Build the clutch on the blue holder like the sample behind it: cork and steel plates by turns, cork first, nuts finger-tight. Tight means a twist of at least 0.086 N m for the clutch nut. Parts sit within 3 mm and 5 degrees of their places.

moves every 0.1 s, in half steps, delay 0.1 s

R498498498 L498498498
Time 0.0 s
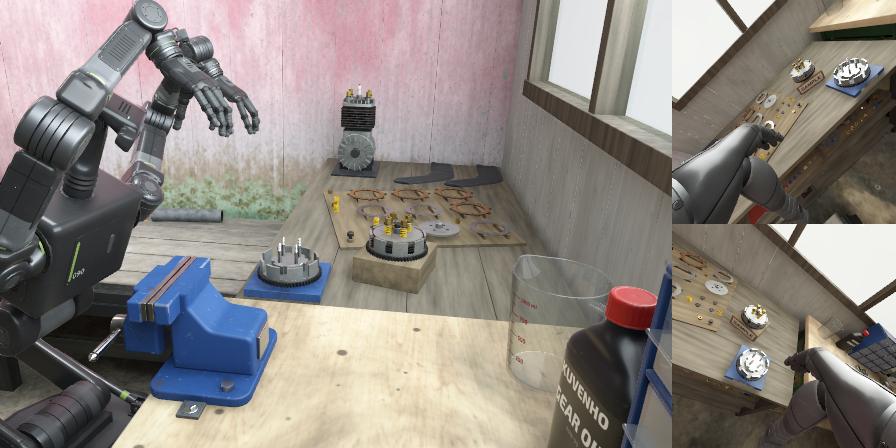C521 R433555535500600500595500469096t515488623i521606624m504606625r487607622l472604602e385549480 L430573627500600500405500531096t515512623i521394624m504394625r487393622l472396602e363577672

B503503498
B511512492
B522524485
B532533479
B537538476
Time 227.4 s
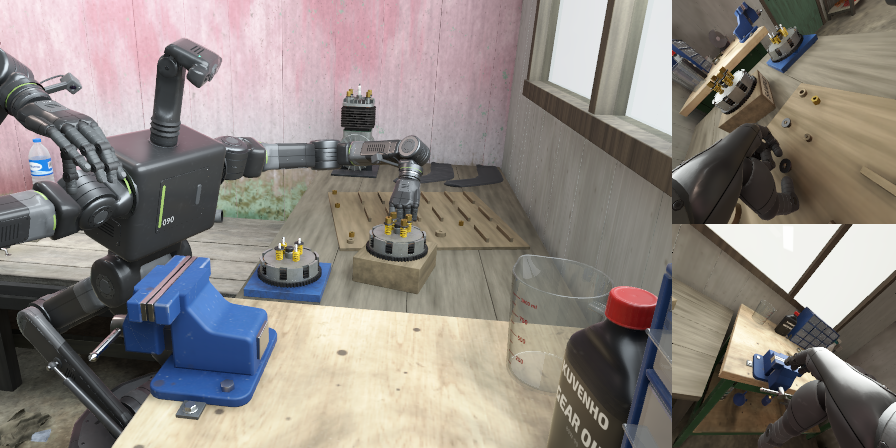C521 R408563459530594483582465454096t515488623i521606624m504606625r487607622l472604602e334588451 L543635604500600500530500595018t517476606i517430607m506457574r490460566l479461559e492600670

hold
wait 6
Lt501495500i501505500
L498498500
Li501505500
Li500505500
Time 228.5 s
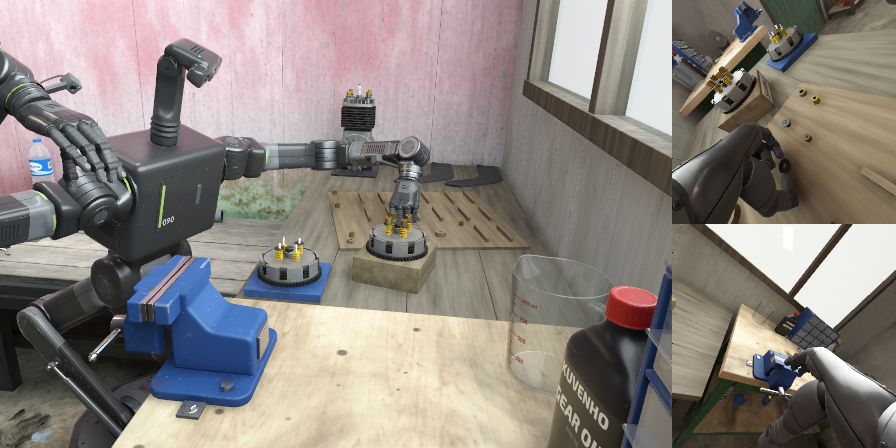C521 R408563459530594483582465454096t515488623i521606624m504606625r487607622l472604602e334588451 L543635604500600500530500595011t518472606i518434607m506457574r490460566l479461559e492600670

Lt500499500i500505500
Lt500498500i500505500
Lt500497500i501505500
Lt500501500i500501500
L498498500t500498498i500502498m500500499r500500499
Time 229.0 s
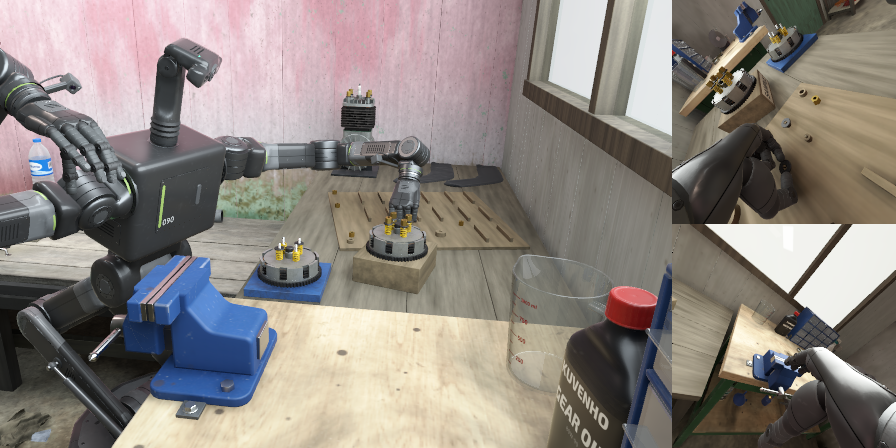C521 R408563459530594483582465454096t515488623i521606624m504606625r487607622l472604602e334588451 L543635604500600500530500595008t517470607i518439608m506457574r490460566l479461559e492600670

Lt500497498i500503498m500500497r500500497l500500497
L498494500t501496498i501504498
L498486502m500500497r500500497l501500497
L494478494500502500500t500497499i501505498m500500497r500500497l501499498
L483472483500504500500m500500497l501499498
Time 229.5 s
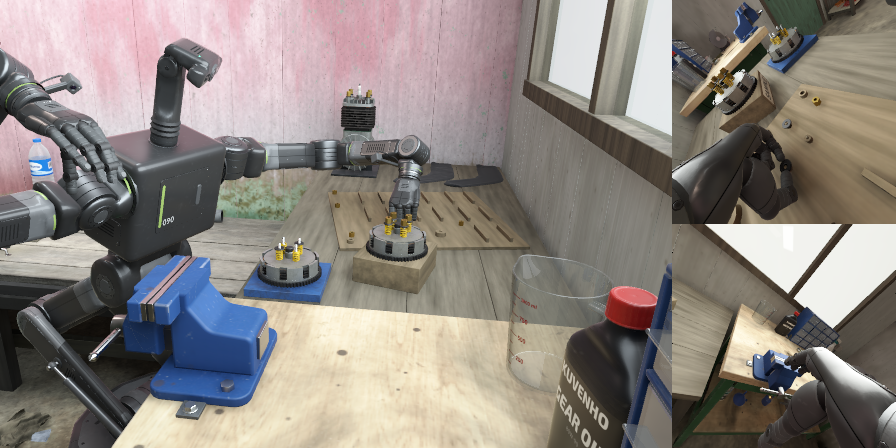C521 R408563459530594483582465454096t515488623i521606624m504606625r487607622l472604602e334588451 L543634604500600500530500595006t518469606i518438608m506457571r490460563l479461556e492600670

L464470464500510500500m500500497r500500497l500500498
L443470444500514500500m500500497l500500498
L429470429500518500500e511492485
L420468419500520500500m500500497r500499498l500499498
L418468418500520500500
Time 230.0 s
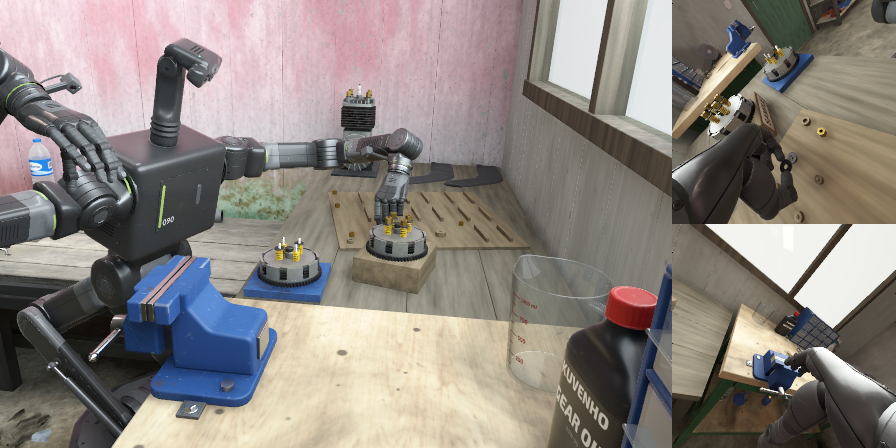C521 R408563459530594483582465454096t515488623i521606624m504606625r487607622l472604602e334587451 L529626590500600500542500591006t518469607i518439608m506457566r490460559l479460553e495598667

L418470418500520500500
L420470417498520500500m500499499r500499499
L418470416498520500500e532494445
L418472418500520502500e531492441
L416474416500520502500r499499499e533492430
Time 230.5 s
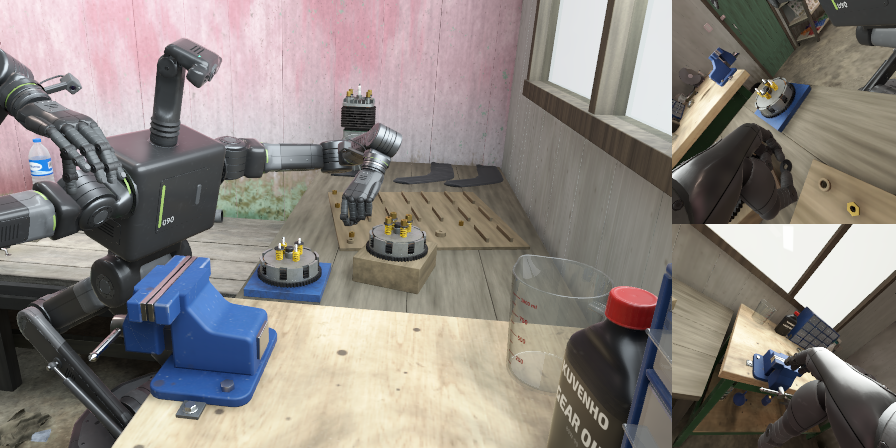C521 R408563459530594483582465454096t515488623i521606624m504606625r487607622l472604602e334588451 L509619569500600500557499582007t518469607i518439608m506456564r490459557l478459552e502597654

L416476416500520500500e531494423
L418476416498522500500e528492417
L418476418498522500500
L418480418498520502500
L418482418500520500500
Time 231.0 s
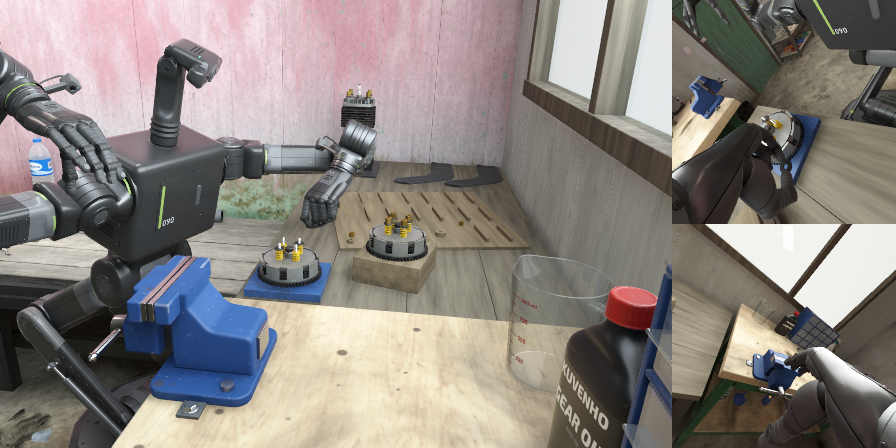C521 R408563459530594483582465454096t515488623i521606624m504606625r487607622l472604602e334588451 L488614547500600500571500571007t518469607i518439608m506456564r490458557l478459552e509595633

L422482421500520500500
L433488433498516500500e502484416
L450500452498512500500
L471506475
L488504491
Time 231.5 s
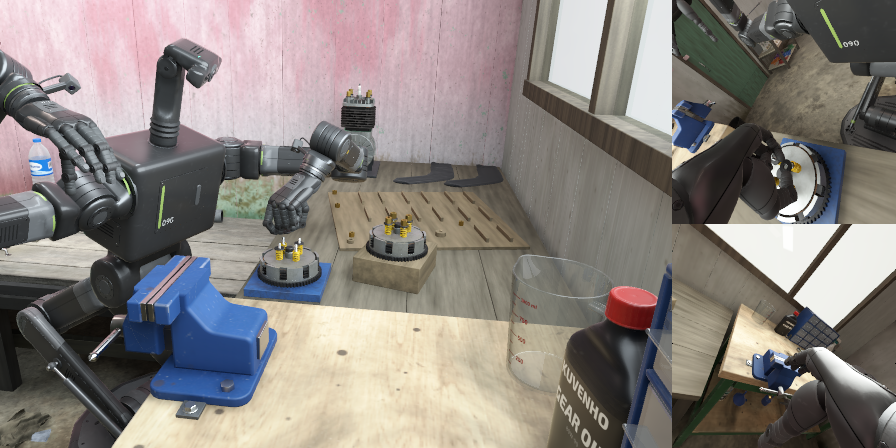C521 R408563459530594483582465454096t515488623i521606624m504606625r487607622l472604602e334587451 L474613532500600500579499561007t518469607i518439608m506456564r490458557l478459552e510593614

hold
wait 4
L500498504
hold
L500498504500502500500
hold
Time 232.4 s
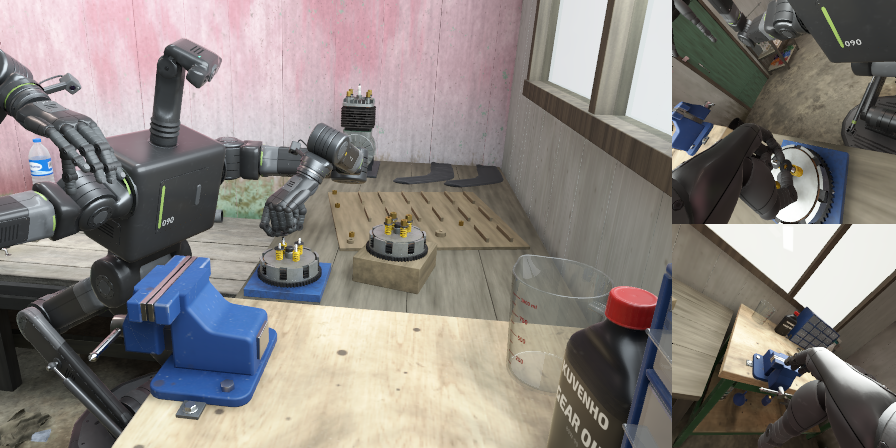C521 R408563459530594483582465454096t515488623i521606624m504606625r487607622l472604602e334588451 L474613532500600500579500561007t518469607i518439608m506456564r490458557l478459552e510593614

hold
L498504502
L498512500
L498520500
L500520502
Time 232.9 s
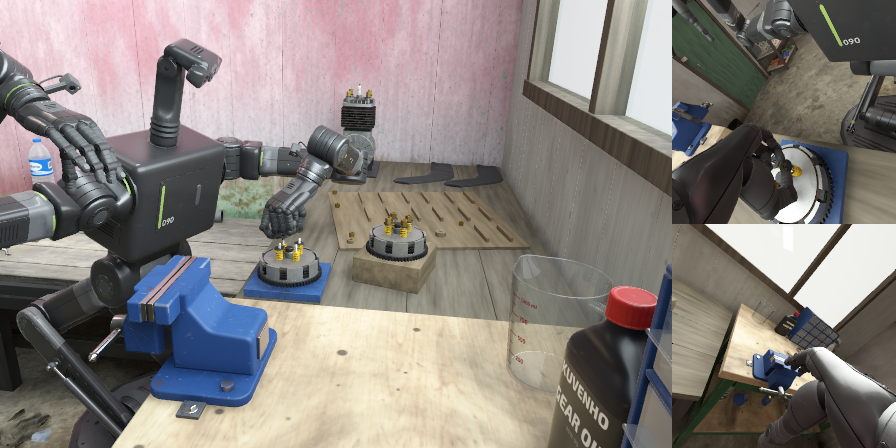C521 R408563459530594483582465454096t515488623i521606624m504606625r487607622l472604602e334588451 L474615532500600500579500561007t518469607i518439608m506456564r490458557l478459552e510595614

L500512504
hold
L498498502
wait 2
L500500502t499499499i500503499
Lt500500499i500501500
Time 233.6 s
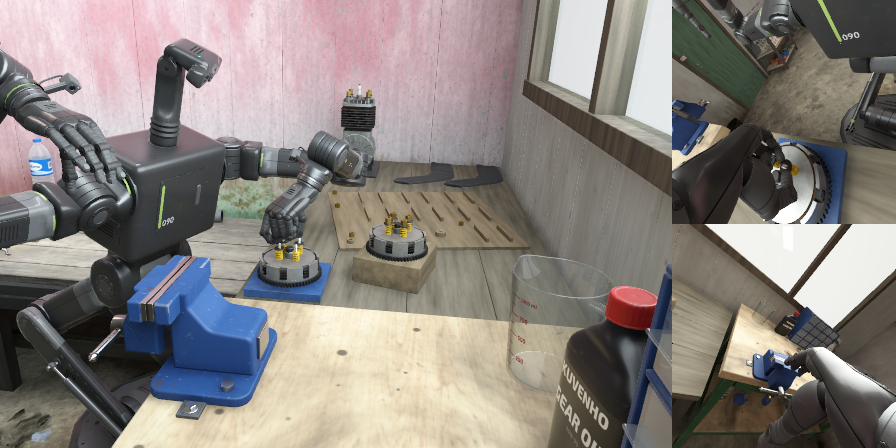C521 R408563459530594483582465454096t515488623i521606624m504606625r487607622l472604602e334588451 L474617532500600500579500561007t518469607i518439608m506456564r490458557l478459552e510596614

L500500504t500501500i500499500
Lt500502500i500498500
L500496504t500503501i500497500
L502490504t499506501i499493500m500501504r500502502l500501502
L506474508i499493500m500500506r500501506l501503503
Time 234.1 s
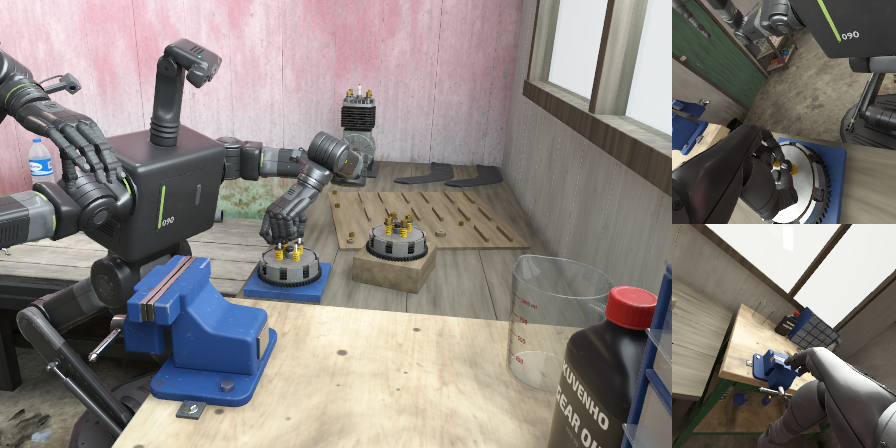C521 R408563459530594483582465454096t515488623i521606624m504606625r487607622l472604602e334588451 L474617532500600500579500561011t518472607i518436608m506456564r490458557l478459552e510596615

L515462517500498500500t499504499m500500506l501501505
L538474542500494500500t500501499m500500506r500500503l500500504
L561496565500492500500m500500505r500500502l500500502
L574512581500490500500r500500502l500500502e496512588
L576516581500490500500e492510590
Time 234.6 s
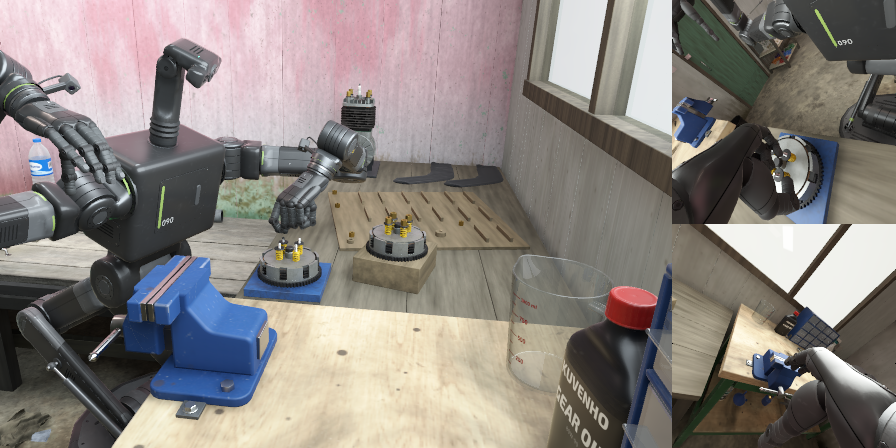C521 R408563459530594483582465454096t515488623i521606624m504606625r487607622l472604602e334587451 L483613541500600500577500564018t517476606i517430608m506456573r490460563l478461557e510595627

L576516581500490500500r500500502l501500502e488510585
L576518581500490500500r500500502e483512579
L576518581500490500500e479510573
L578520581500490500500e477508569
L576522579500490500500e479506561
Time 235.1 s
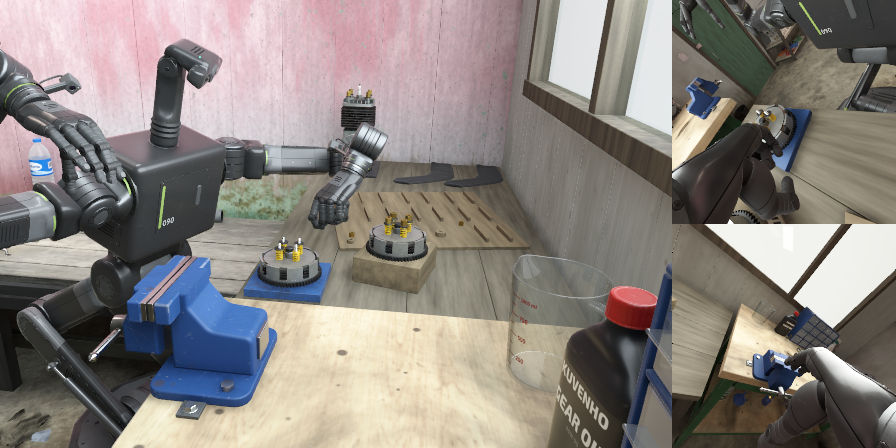C521 R408563459530594483582465454096t515488623i521606624m504606625r487607622l472604602e334588451 L502618560500600500571500570018t517476606i517430608m506456574r490459566l479461559e505598646

L576526581502490500500
L574526579502490500500
L573524577500490498500
L571526575500490498500
L563524569500490500500
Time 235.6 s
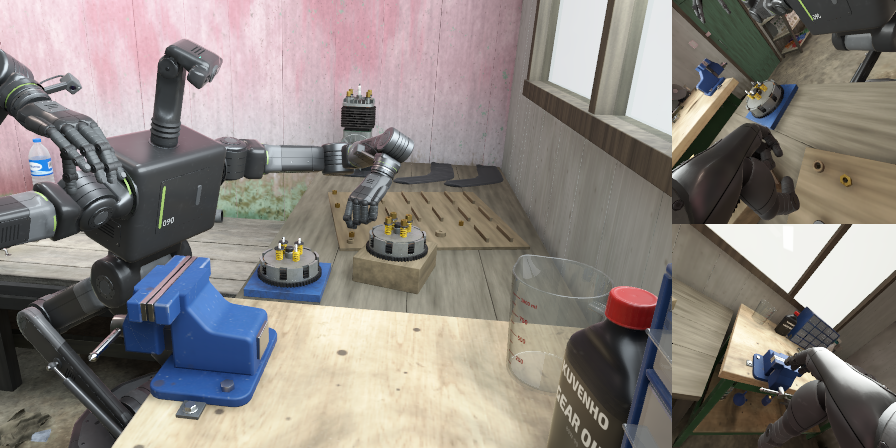C521 R408563459530594483582465454096t515488623i521606624m504606625r487607622l472604602e334588451 L521625580500600499565500576018t517476606i517430608m506456574r490459566l479461559e500600658

L548524552
L534522535502496500500
L515514517502498498500
hold
hold
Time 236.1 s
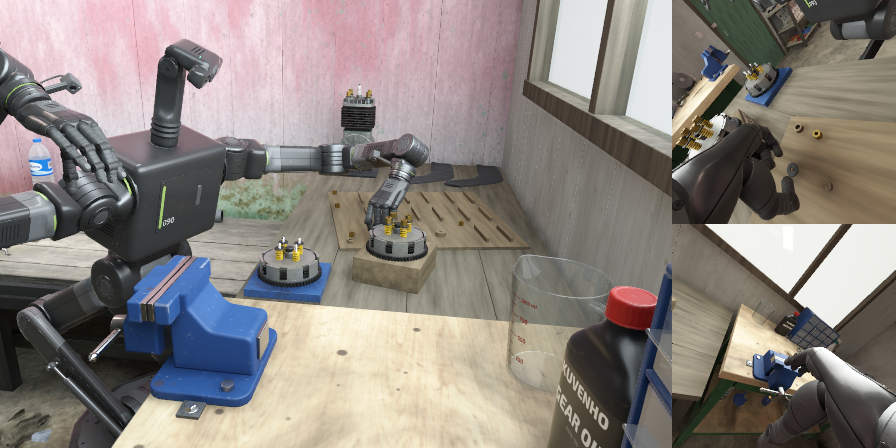C521 R408563459530594483582465454096t515488623i521606624m504606625r487607622l472604602e334588451 L530630589500600500561500579018t517476606i517430608m506456574r490459566l479461559e498601661

hold
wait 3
L498498500
L498498498
hold
hold
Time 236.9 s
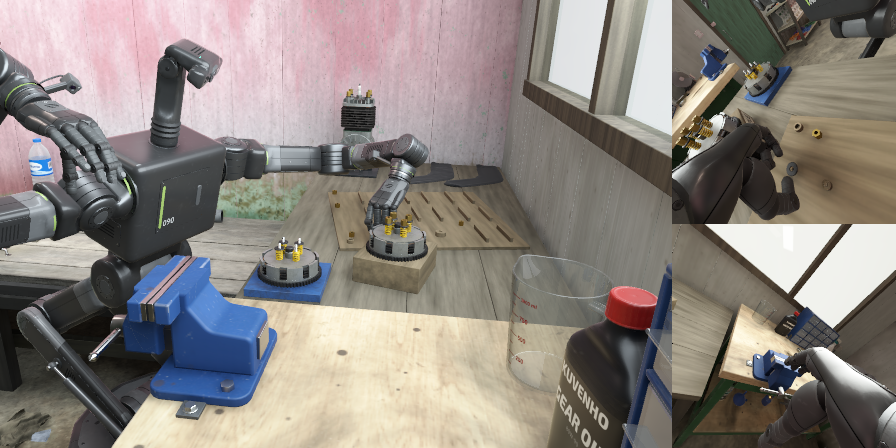C521 R408563459530594483582465454096t515488623i521606624m504606625r487607622l472604602e334588451 L530630589500600500561500579018t517476606i517430608m506456574r490459566l479461559e499601661

hold
L498510502e498496504
L498522502
L498526502
L498522500
L498512500
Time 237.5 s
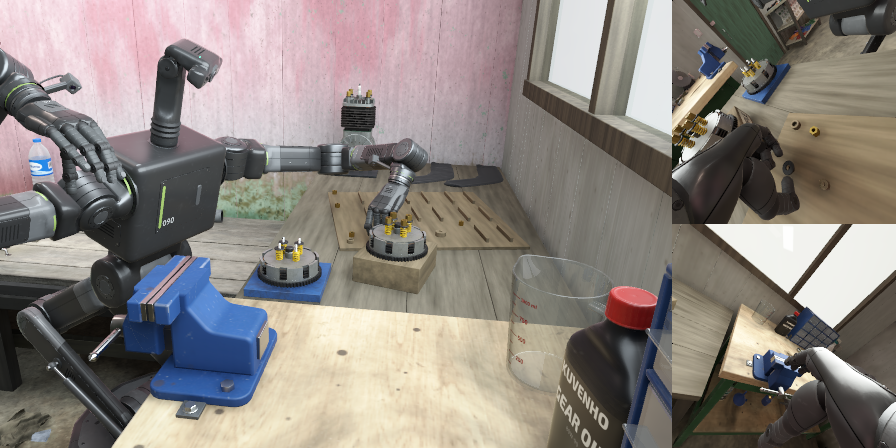C521 R408563459530594483582465454096t515488623i521606624m504606625r487607622l472604602e334588451 L530634589500600500561500579018t517476606i517430608m506456574r490459566l479461559e498601662

hold
L498498502
hold
hold
Lt500495500i500506500
hold
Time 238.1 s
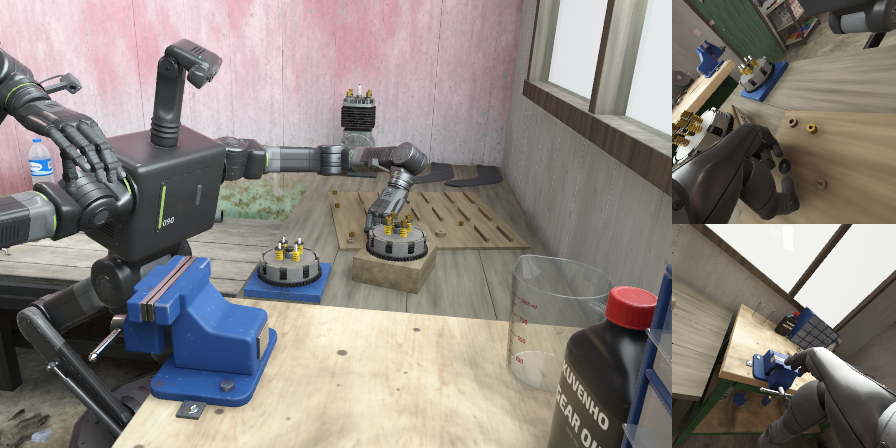C521 R408563459530594483582465454096t515488623i521606624m504606625r487607622l472604602e334588451 L530635589500600500561500579017t517475606i517431608m506456574r490459566l479461559e498602662

Li501506500
Li501506499
Li501506500
Lt500498500i500505500
Lt501497500i500500499
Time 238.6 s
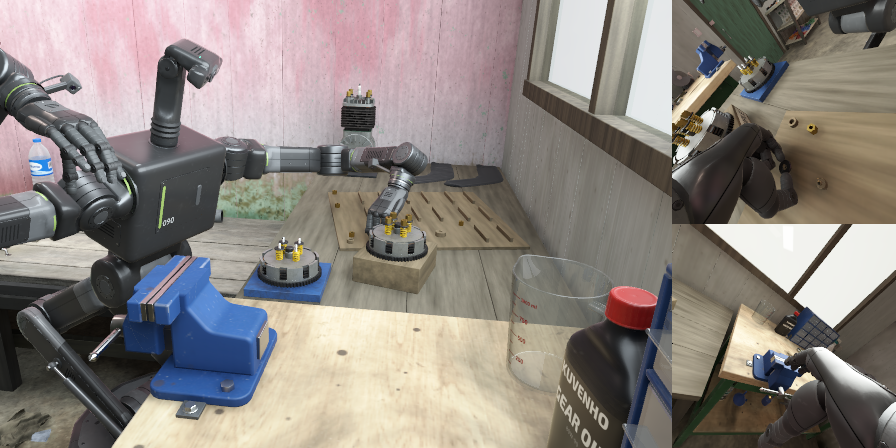C521 R408563459530594483582465454096t515488623i521606624m504606625r487607622l472604602e334588451 L530635589500600500561500579008t517471607i518439609m507456574r490459566l479461559e498602662

Lt500499499i500502498
Lt501497498i501504497m500500497r500500498l500500498
Lr500500497
L498494502t500497499i501505499m500500497l501500497
L498488502m500500497r500500497
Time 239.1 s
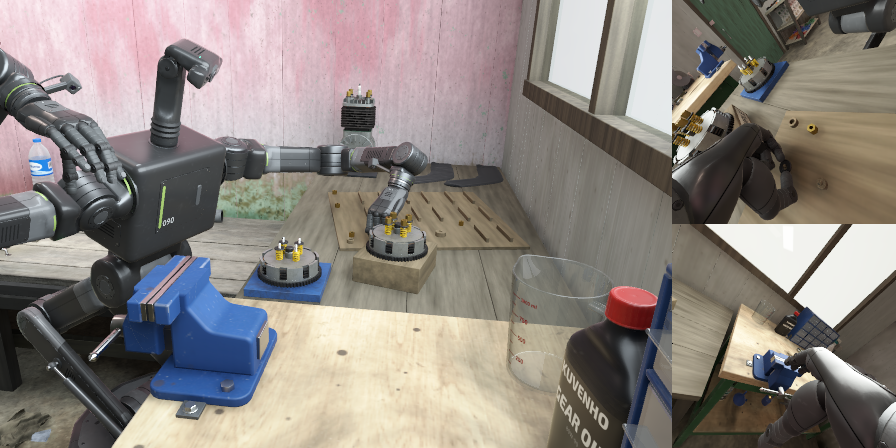C521 R408563459530594483582465454096t515488623i521606624m504606625r487607622l472604602e334588451 L530635589500600500561500579007t518469606i518439608m507456571r490459563l479461557e498602662

L498476500m500500497r500500497l501499498
L498460500i501506497m500500497l500500498
L492446490m500500497r500500497l500500498
L479436473500502500500
L462438450500506500500m500500497r500499497l500499498
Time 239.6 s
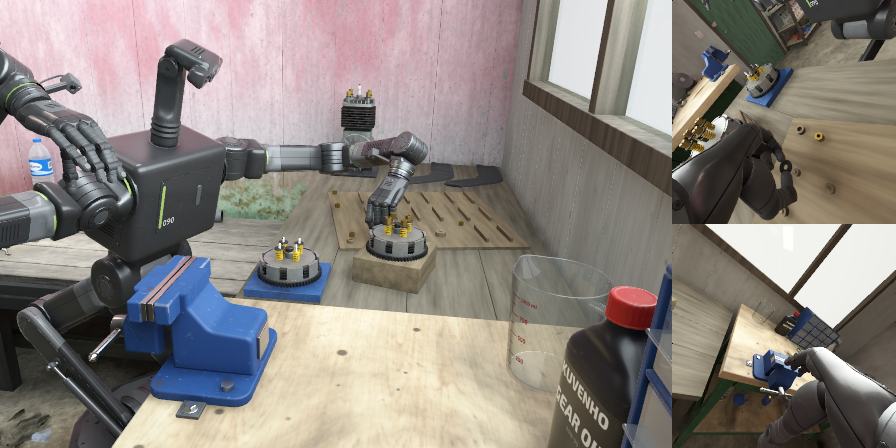C521 R408563459530594483582465454096t515488623i521606624m504606625r487607622l472604602e334588451 L528625587500600500561500579007t518469607i518439608m507456566r490460559l479461554e499599660

L447446428500508500500e522484459
L438458417500510500500e524486451
L432464413500510500500m500499499r500499499l500499499e525488443
L432468411500510500500e525490437
L432470411500510500500e523490431
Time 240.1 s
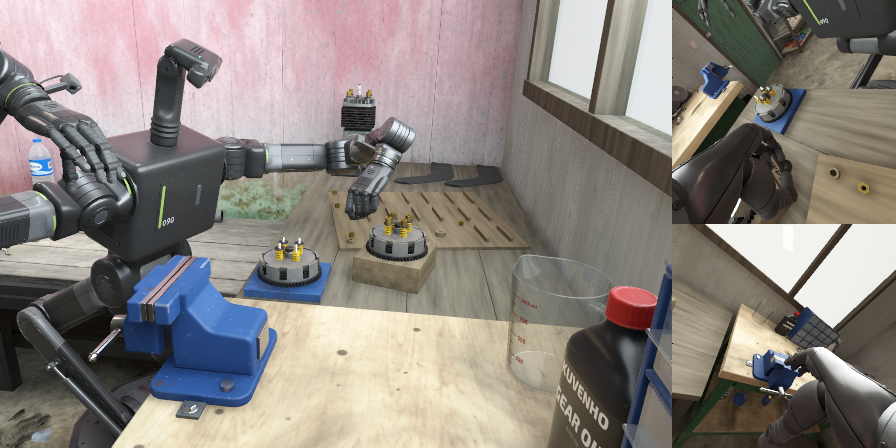C521 R408563459530594483582465454096t515488623i521606624m504606625r487607622l472604602e334588451 L514615567500600501567499574007t518469607i518439608m507455564r490458557l478459552e505596647

L434474409498510500500e521488425
L432474409498510502500e519488421
L432476411500510502500e516486415
L432476411500510500500e512484411
L432478409498510500500e506482410
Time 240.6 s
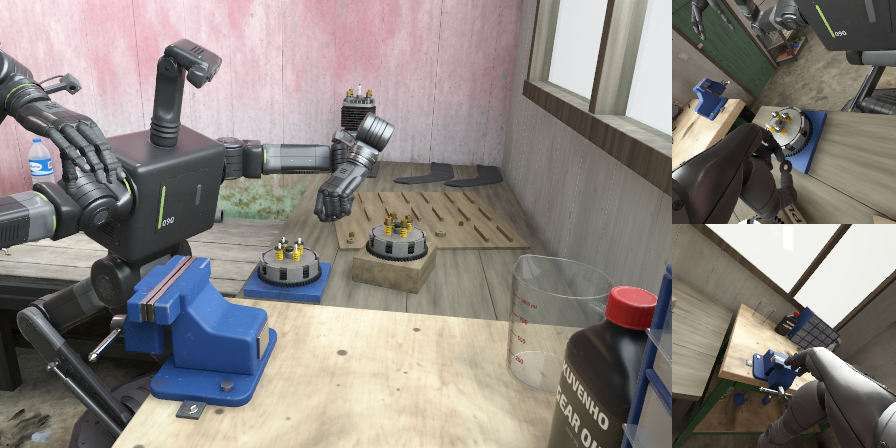C521 R408563459530594483582465454096t515488623i521606624m504606625r487607622l472604602e334588451 L497609544500600501574499567007t518469607i518439608m507455564r490458557l478459552e510592626

L434480411498510500500
L434488415498510500500
L440502421498510500500
L453520440
L477536469500504500500
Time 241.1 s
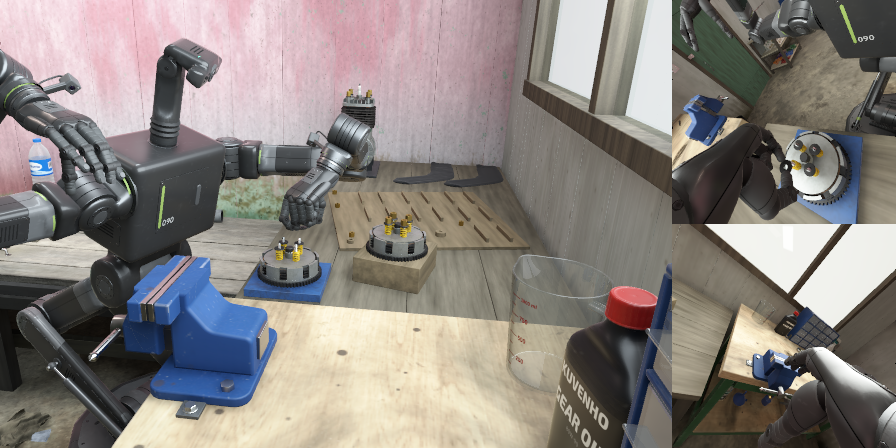C521 R408563459530594483582465454096t515488623i521606624m504606625r487607622l472604602e334588451 L482608523500600500579500561007t518469607i518439608m507455564r490458557l478459552e509590606

L492534492
L498518502
L498504504498500500500
hold
hold
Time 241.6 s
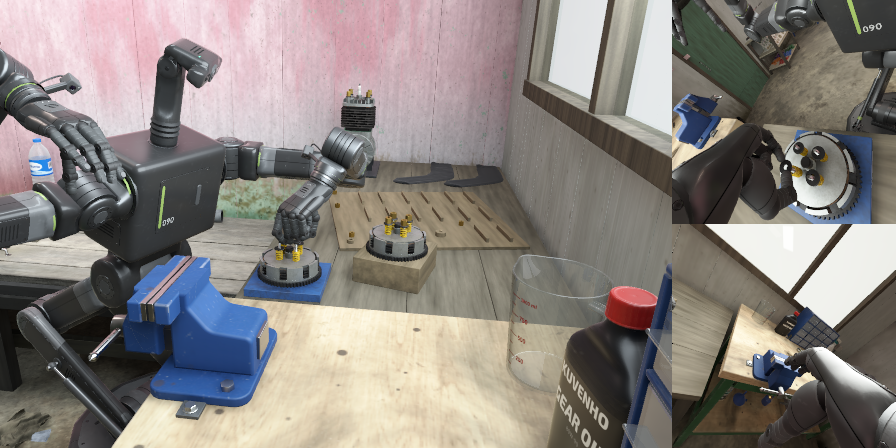C521 R408563459530594483582465454096t515488623i521606624m504606625r487607622l472604602e334587451 L481613522500600500579500561007t518469607i518439608m507455564r490458557l478459552e509593605

hold
hold
hold
L502498504
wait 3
L498504502e500496502
